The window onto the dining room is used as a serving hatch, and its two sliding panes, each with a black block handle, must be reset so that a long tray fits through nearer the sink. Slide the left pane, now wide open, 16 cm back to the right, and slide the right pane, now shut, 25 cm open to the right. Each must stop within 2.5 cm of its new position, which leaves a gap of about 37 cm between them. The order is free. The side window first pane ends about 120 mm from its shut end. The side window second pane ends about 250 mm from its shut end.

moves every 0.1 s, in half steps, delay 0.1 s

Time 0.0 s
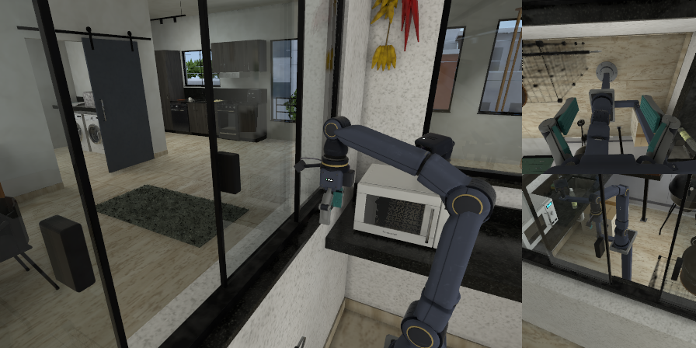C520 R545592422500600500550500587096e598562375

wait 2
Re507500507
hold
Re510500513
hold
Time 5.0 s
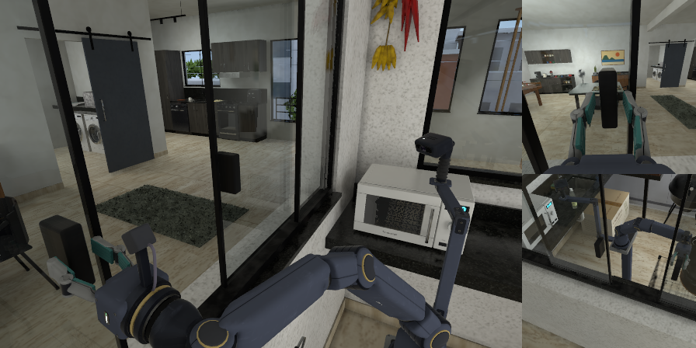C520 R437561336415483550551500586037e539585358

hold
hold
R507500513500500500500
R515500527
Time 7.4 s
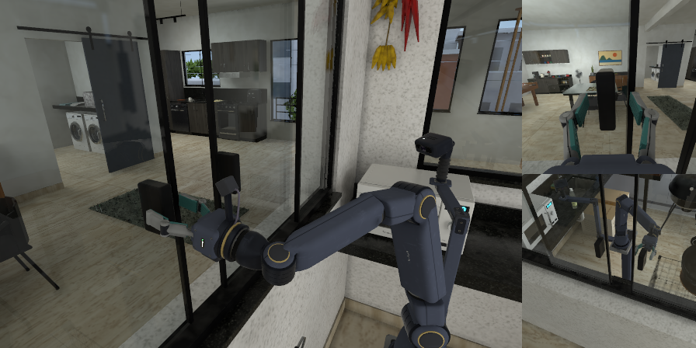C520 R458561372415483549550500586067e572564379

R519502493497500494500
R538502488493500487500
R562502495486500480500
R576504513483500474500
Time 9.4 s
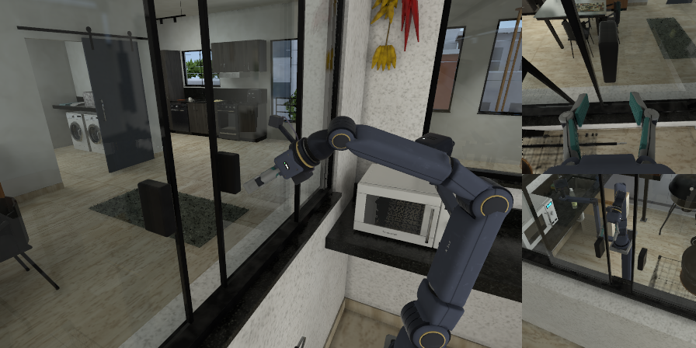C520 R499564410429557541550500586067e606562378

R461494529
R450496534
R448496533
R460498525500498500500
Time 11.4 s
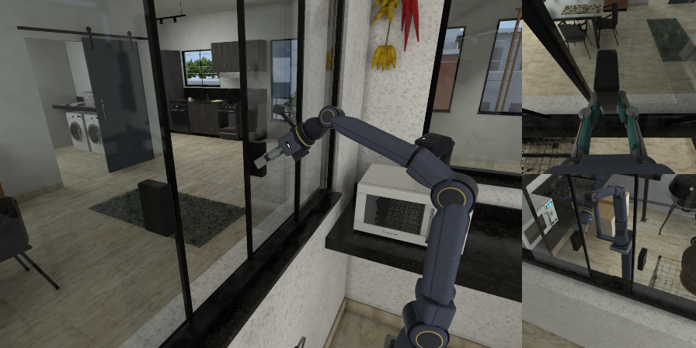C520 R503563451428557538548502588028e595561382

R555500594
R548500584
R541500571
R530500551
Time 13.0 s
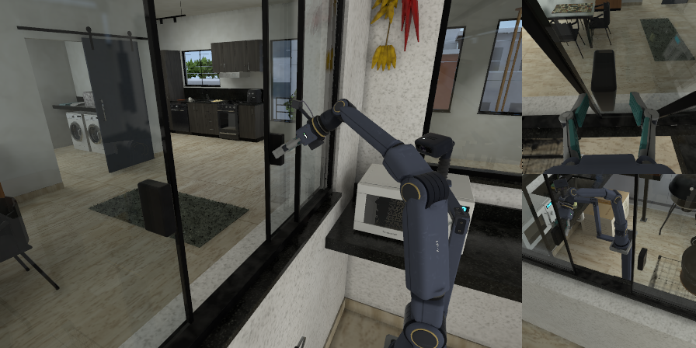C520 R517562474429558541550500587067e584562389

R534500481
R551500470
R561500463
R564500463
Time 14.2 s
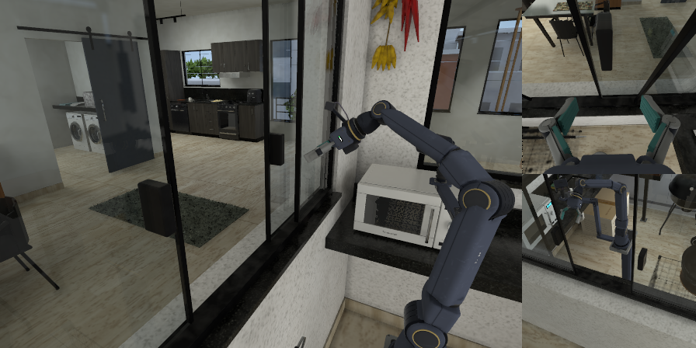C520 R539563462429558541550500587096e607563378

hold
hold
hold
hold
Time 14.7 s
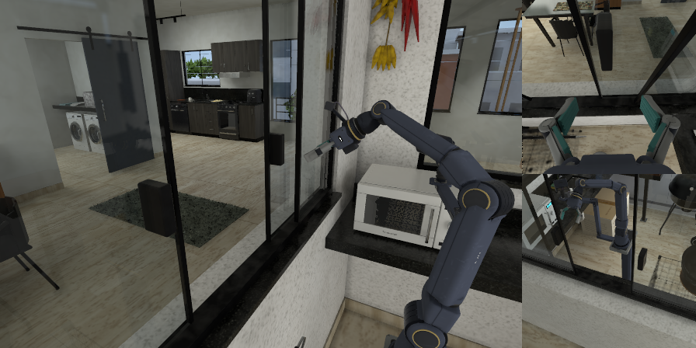C520 R539563462429558541550500587096e607563378

done
